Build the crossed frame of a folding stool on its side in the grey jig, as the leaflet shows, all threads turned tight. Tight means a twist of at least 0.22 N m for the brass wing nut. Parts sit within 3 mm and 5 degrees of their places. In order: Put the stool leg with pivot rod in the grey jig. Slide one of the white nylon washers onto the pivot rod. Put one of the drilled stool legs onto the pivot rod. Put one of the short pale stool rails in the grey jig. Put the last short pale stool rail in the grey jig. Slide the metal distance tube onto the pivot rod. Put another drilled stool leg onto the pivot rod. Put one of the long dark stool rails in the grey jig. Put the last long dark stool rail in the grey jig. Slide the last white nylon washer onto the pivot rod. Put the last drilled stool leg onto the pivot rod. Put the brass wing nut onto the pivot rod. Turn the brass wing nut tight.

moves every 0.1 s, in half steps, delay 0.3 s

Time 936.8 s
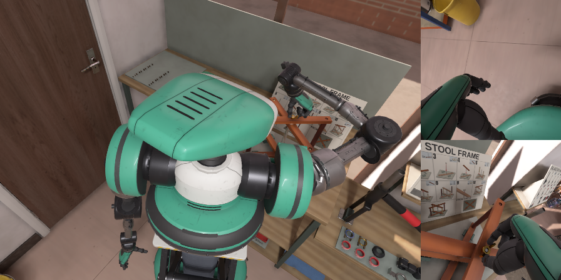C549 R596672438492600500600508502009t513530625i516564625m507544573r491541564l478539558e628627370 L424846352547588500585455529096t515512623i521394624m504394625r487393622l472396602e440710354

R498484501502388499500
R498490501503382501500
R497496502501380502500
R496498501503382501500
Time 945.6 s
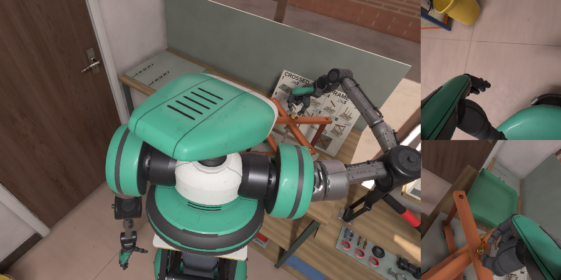C549 R595666438508600495422509561011t516529624i515566625m507544575r491541567l479539560e635632348 L424846352547588500585455529096t515512623i521394624m504394625r487393622l472396602e440710354

R498502497499410498500e475482563
R498504497499432498500
R498504497499452498500
R501506497497472499500
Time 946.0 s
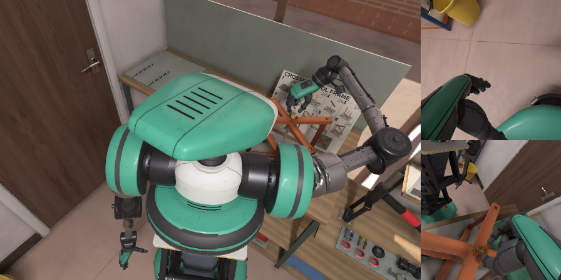C549 R595666438509600501401509495011t515529624i515566625m507544575r491541567l479539560e631630362 L424846352547588500585455529096t515512623i521394624m504394625r487393622l472396602e440710354

hold
hold
hold
R500512500500504500500i500499500
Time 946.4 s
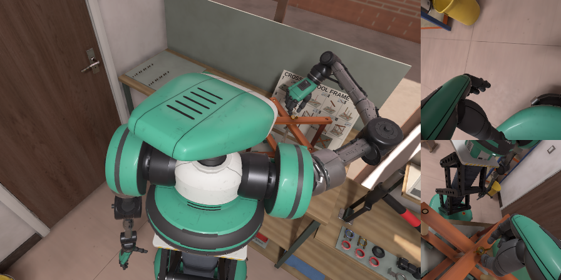C549 R595667437507600504410508457011t515528624i515566625m507544575r491541567l479539560e628628370 L424846352547588500585455529096t515512623i521394624m504394625r487393622l472396602e440710354

R502524499501508497500t501505499i501494499m500500499r500500499l500500499
R502524499501512497500t500501500i500498500
R502518499500516500500t500504499i500495499
R500510500501526502500t501509498i501491497m500500497r499500497l501501498
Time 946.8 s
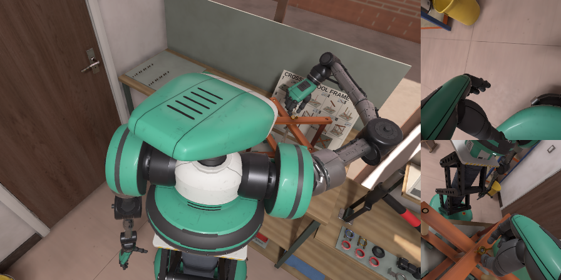C549 R595669437508600503409509459011t515529624i515565625m507544575r491541566l478539560e628628370 L424846352547588500585455529096t515512623i521394624m504394625r487393622l472396602e440710354

R501506502501538502500t500499501i500501501m499500500r499500500l501500500e511498473
R501502502500560500500i500504501
R502502503498584501500t500495501i499505501r500500502
R502500503501600502500m500500501l500500501
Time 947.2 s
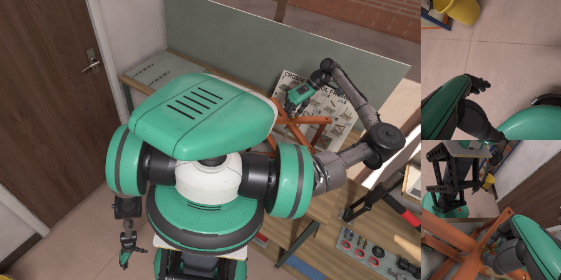C549 R595672437509600503405509470004t515533623i516560625m507544573r490541565l479539559e630630367 L424846352547588500585455529096t515512623i521394624m504394625r487393622l472396602e440710354

R502498503501610502500
R502498503501616502500
R501498504501618502500t501500500
R503498505501616502500
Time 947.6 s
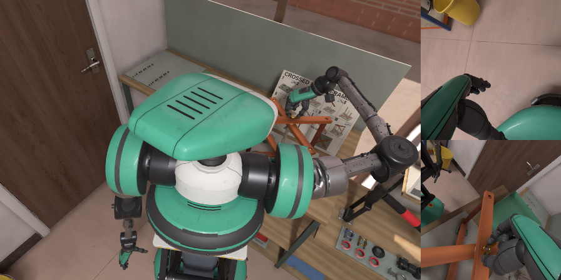C549 R595673437509599496407510535010t514529624i515565626m506544574r490541566l479539560e633631356 L424846352547588500585455529096t515512623i521394624m504394625r487393622l472396602e440710354

R503500505501610502500t501501501i499499500
R503500505503584501500t501503499i500497499
R504498502503558501500t501508498i501493498m500500498r500500498l500500498
R500500500498478501500t501511497i501490497m500500497r500500497l501500497
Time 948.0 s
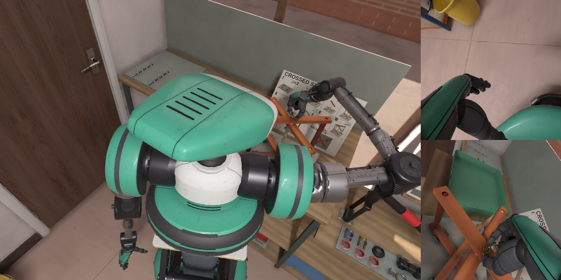C549 R595673438505599491456510589011t514529624i515565626m506544574r490541566l479539560e636634344 L424846352547588500585455529096t515512623i521394624m504394625r487393622l472396602e440710354

Rm500500497
R500500500500480500500m500500497r500500497l501501497
Rt500504499i500497499m500500497r500500497
Rm500500497l500500498
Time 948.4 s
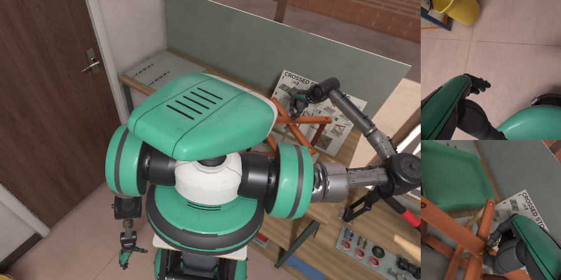C549 R596672438502600491480510598003t515533623i516560624m506544572r490541564l479539558e636634344 L424846352547588500585455529096t515512623i521394624m504394625r487393622l472396602e440710354

Rm500500497r500500497l500500498
R500502500500508500500t500501500i500499500m500500497r500501498
R500502500500522500500t501500500i500501500m500500499l500501499
R500504500499534503500t501499501i500501501m500500501r500501501l500500501
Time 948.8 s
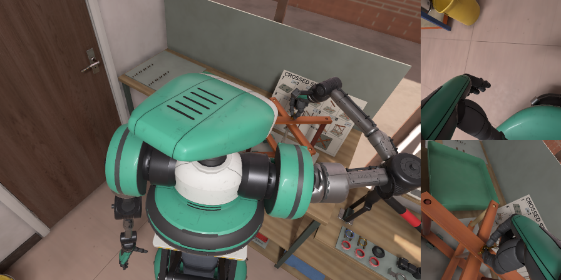C549 R596672438503600491478509597002t515534623i516559624m506544569r490540561l479540555e636634343 L424846352547588500585455529096t515512623i521394624m504394625r487393622l472396602e440710354

R500504500499538503500i500502501m500500502r500500502l500500502
R500504500500540500500m500499503r500500503
R501504502499540498500t501500500l501499502
R501502502498540501500i499501500m500500503r500499502
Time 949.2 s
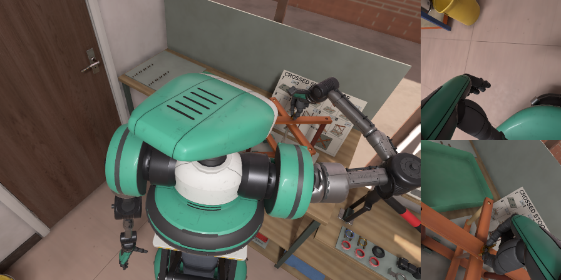C549 R596672438501600491492509599004t514533624i516560624m506544567r490541559l478540554e636634344 L424846352547588500585455529096t515512623i521394624m504394625r487393622l472396602e440710354

R500502500498540501500t502500500l501500502
R502504499500540500500t501500500r500500502
R503502501499540498500m500500501l500500501
R501502502499540498500i500501500m500500501r500500501
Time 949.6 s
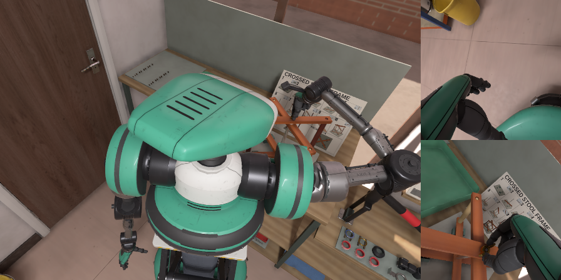C549 R596672438497600491524509597006t513532624i516561625m506543571r490541563l479539557e635634346 L424846352547588500585455529096t515512623i521394624m504394625r487393622l472396602e440710354

R501502502500540500500e495486525
R502502499500532500500m500500501
Rl500500501
hold
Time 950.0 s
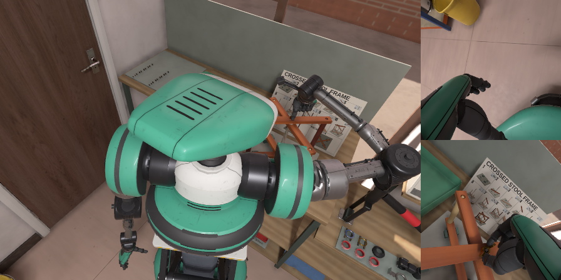C549 R596672438495600492551509585007t513531624i516562625m506544572r490541564l479539558e635633350 L424846352547588500585455529096t515512623i521394624m504394625r487393622l472396602e440710354

hold
R501500504498516501500
R502500506497534499500
R501500504499540498500t502501500
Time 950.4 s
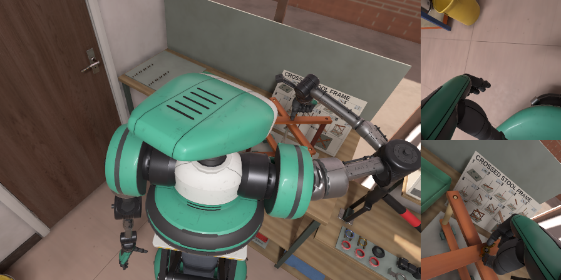C549 R596672438495600493560509579007t513531624i516562625m506543573r490540564l479539559e634631352 L424846352547588500585455529096t515512623i521394624m504394625r487393622l472396602e440710354

R501500502500538500500
R502500499500538500500
R502500499500540500500
R502500499499540498500
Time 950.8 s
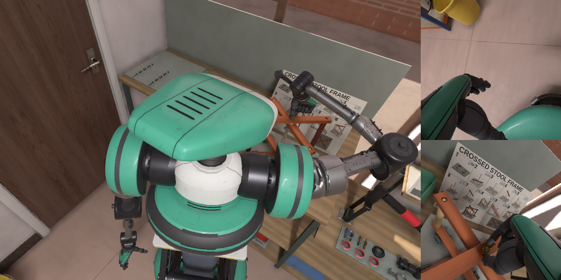C549 R596672439494600493574509566008t513530624i516562625m506544573r490540564l479539559e633630357 L424846352547588500585455529096t515512623i521394624m504394625r487393622l472396602e440710354

R502500499499540498500
R500502500500538500500e487488526
R500502500500538500500
R501500497500538500500
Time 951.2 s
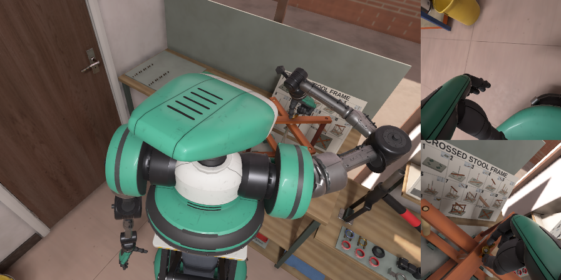C549 R597672438492600496590509542008t513530625i516562625m506544573r490540564l479539559e631629363 L424846352547588500585455529096t515512623i521394624m504394625r487393622l472396602e440710354

R502500499498536501500e487490523
R501500502498524501500
Rr500500501
hold
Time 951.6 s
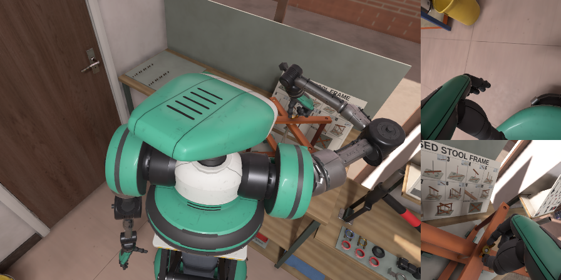C549 R596672438491600499598509515008t513530625i516562625m506544573r490540564l479539559e629627368 L424846352547588500585455529096t515512623i521394624m504394625r487393622l472396602e440710354

hold
R501494497502482499500
R502486499502462499500t502500500i500501501m500500501
R501476502502438499500t501499500i499502501
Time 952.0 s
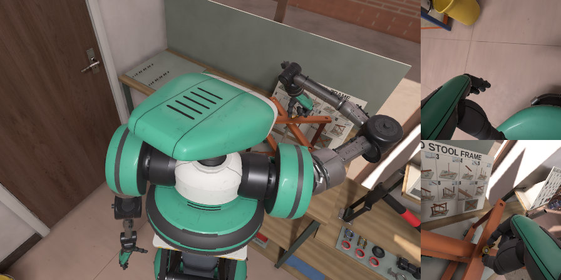C549 R597672438491600499599509505008t513530625i516562625m506544573r490540565l479539559e627626370 L424846352547588500585455529096t515512623i521394624m504394625r487393622l472396602e440710354

R498474501502416499500i499502500m500500501r500500501l500500501
R497478502502398499500t501499500
R497482502500388500500
R496490501500384500500i500501500
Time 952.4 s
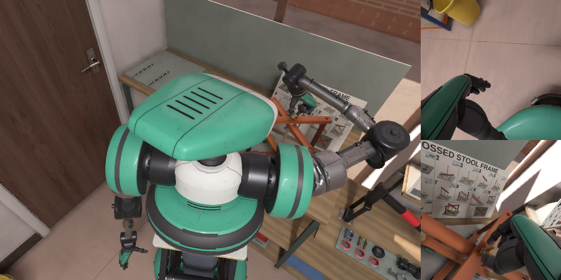C549 R597669438492600497592509538009t514530625i515564626m507543574r490540565l479539559e630627365 L424846352547588500585455529096t515512623i521394624m504394625r487393622l472396602e440710354

R496496501502382499500
R497500499503380501500
R497500499501380502500
R497498499501382502500e501498494
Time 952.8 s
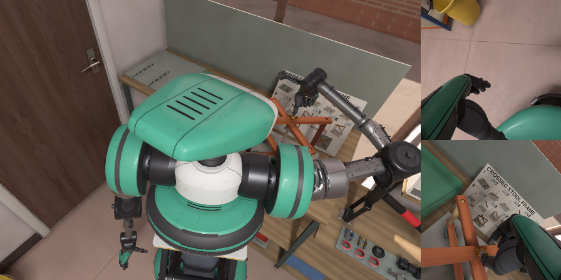C549 R596666438498600491535509593010t515529625i515565625m507544574r490540566l478539560e634631351 L424846352547588500585455529096t515512623i521394624m504394625r487393622l472396602e440710354

R497498499501382502500
R496498498501380502500
R495502496500380500500
R498500497500384500500e483486567
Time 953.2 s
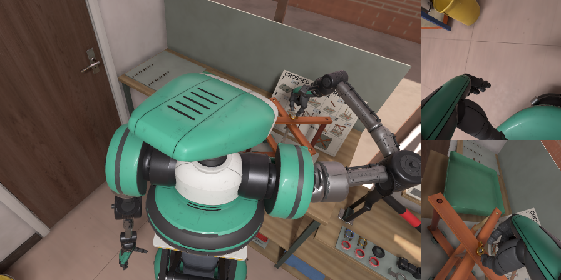C549 R595666438506599492450510586010t515529625i515565625m507544574r490540566l478539560e635633345 L424846352547588500585455529096t515512623i521394624m504394625r487393622l472396602e440710354

R498500497500388500500
R498500497498400501500
R498500497497416499500
R499504496499436498500e482490544
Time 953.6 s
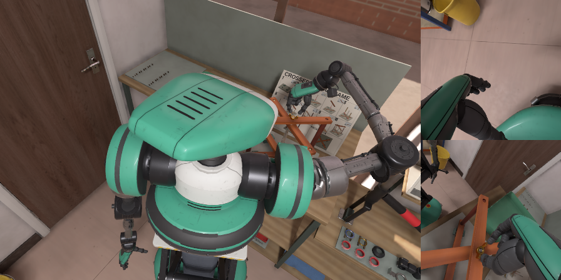C549 R595666437510600499402510518010t515529625i515565625m507544574r490540566l478539560e633631356 L424846352547588500585455529096t515512623i521394624m504394625r487393622l472396602e440710354

R501506497499456498500
R501504497497476499500
hold
R500500500500500500500
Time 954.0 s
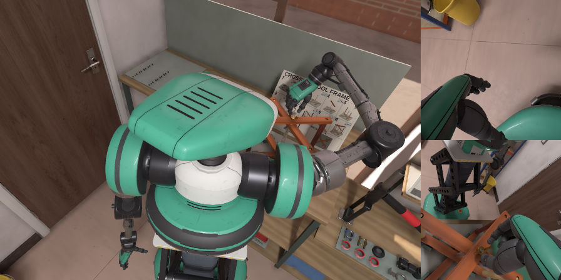C549 R595667437509600504408509463010t515529625i515565625m507544574r490540566l478539560e629629368 L424846352547588500585455529096t515512623i521394624m504394625r487393622l472396602e440710354

hold
hold
R500512500500504500500t500501500
R503522501500508500500t500506499i500496499r500500499l501500499
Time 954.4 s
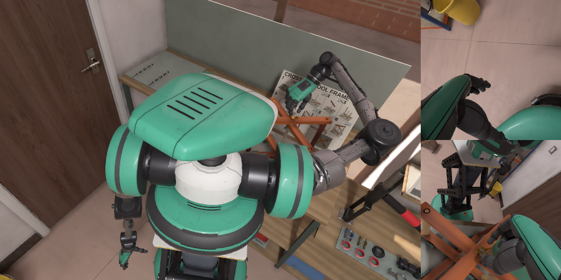C549 R595667437508600504410509457010t515529625i515565625m507544574r490540566l478539560e628629370 L424846352547588500585455529096t515512623i521394624m504394625r487393622l472396602e440710354

R503524501500512500500t500501500i500498500r499500500l501500500
R501518502500516500500t500504499i500496499r500500499l500500499
R498510501500526500500t500498500i500501500r500500501l500499500
R500504500500538500500
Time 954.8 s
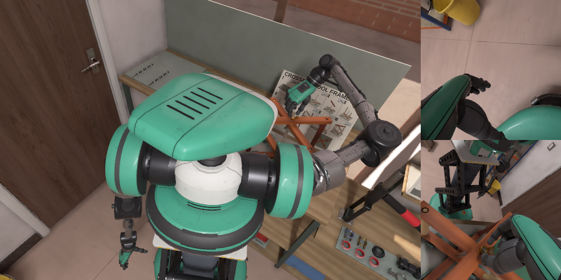C549 R595670437508600504409509459009t515530624i515564625m507544574r490540566l479539560e629630369 L424846352547588500585455529096t515512623i521394624m504394625r487393622l472396602e440710354

R501502502500560500500i500502501
R499500503501582502500
R502500503501600502500t500503500i500498500r500500499l500501500
R502500503499610503500t501508498i500493498m500500498r500500497l500501498
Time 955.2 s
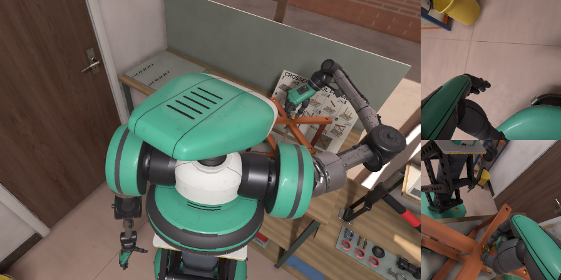C549 R595672437510600501402510483008t515531624i515563625m507544574r490540566l479538560e630631365 L424846352547588500585455529096t515512623i521394624m504394625r487393622l472396602e440710354

R502500503499616503500m500500497l501500497
R503500505501618502500t501504499i500495499m500500497r500500497l501500497
R503498505503616501500i501498500m500500497r500500497l501500497
R504498502501612502500t500501500i500499500m500500497
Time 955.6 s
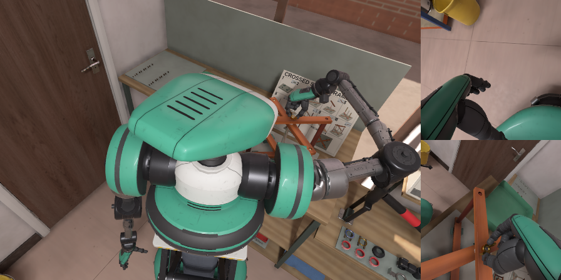C549 R595673438508600494416510554005t514533624i515562625m507544573r490540565l479539558e634634352 L424846352547588500585455529096t515512623i521394624m504394625r487393622l472396602e440710354

R504500502499614503500m500500498r500501499l500501500e500490500
R504502502498616501500t501500500i499500499m500500501
R504500502500618500500i500501500r500500501l500500502
R506500501500616500500m500500502r500500502
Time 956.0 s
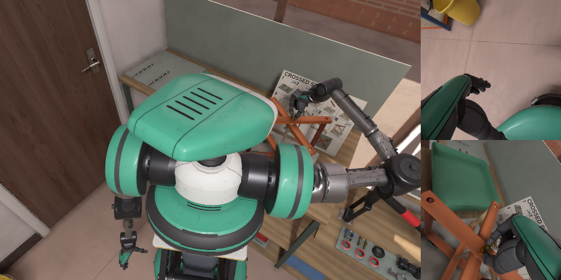C549 R596672438503600491475509596005t515533624i516562625m507544570r490540562l479539555e636635343 L424846352547588500585455529096t515512623i521394624m504394625r487393622l472396602e440710354

R506500501499590498500t501501500
R503500501499558498500m500500502l500500501
R503502501499540498500
R500500500500488500500r500500501l500500501
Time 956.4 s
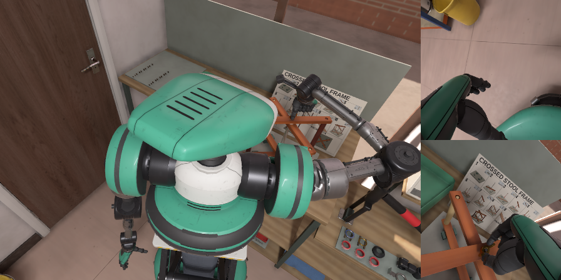C549 R596672438495600493556509582007t514531624i516562625m507544571r490540563l479539557e634632351 L424846352547588500585455529096t515512623i521394624m504394625r487393622l472396602e440710354

hold
hold
hold
hold
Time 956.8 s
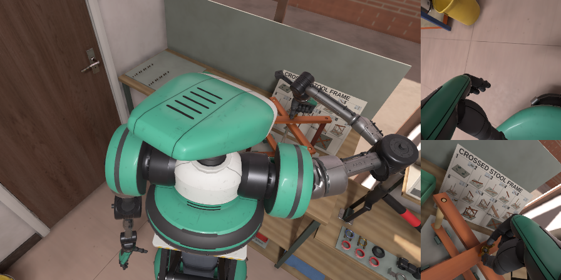C549 R597672438494600495571508570008t515531624i516563625m507544572r491541564l479539558e633631356 L424846352547588500585455529096t515512623i521394624m504394625r487393622l472396602e440710354

R498502501498514501500t500499500i499501500m499500502r500500502l500500501
R497502499498528501500t500499500
R497502499498534501500
R500500500498536501500t501500500
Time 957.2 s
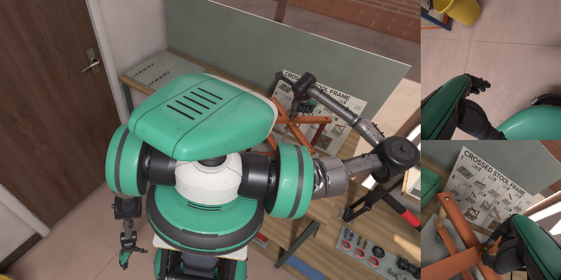C549 R596672438494600494571508570007t515531624i516563625m507544572r491541564l479539558e634631355 L424846352547588500585455529096t515512623i521394624m504394625r487393622l472396602e440710354

R500500500499536498500
R500500500499534498500t502501500i500499500e489488527
R500500500500534500500
R502500499500536500500t503501500
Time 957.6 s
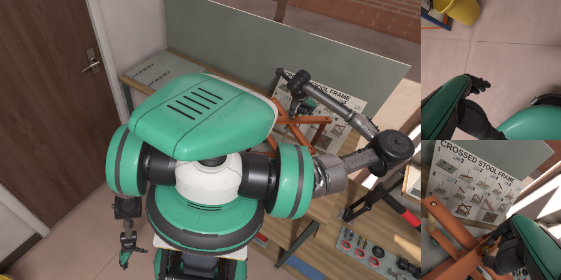C549 R596672438492600495584509553009t513529624i515564625m506544574r491541566l478539559e632630360 L424846352547588500585455529096t515512623i521394624m504394625r487393622l472396602e440710354

R499500498498536501500t503502500
R499500498498536501500t503502500
R500500500500534500500e488486521
R500500500499532498500
